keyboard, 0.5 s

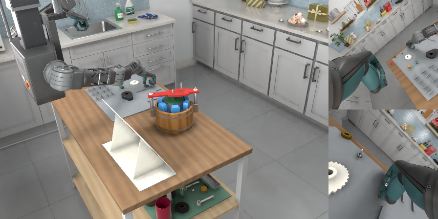R -156 1028 2044, 5 100 -4, 79 -1 62, 4, tips 18 33 106, 18 60 107, 6 44 67, -10 41 60. L -582 646 2155, 0 100 0, -92 0 -40, 0, tips 18 -39 106, 19 -51 107, 7 -43 68, -10 -41 60. Base. Camera 1035, -3 51 86, 100 6 0

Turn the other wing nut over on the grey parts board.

R> f2 w1 k1 q5 x2
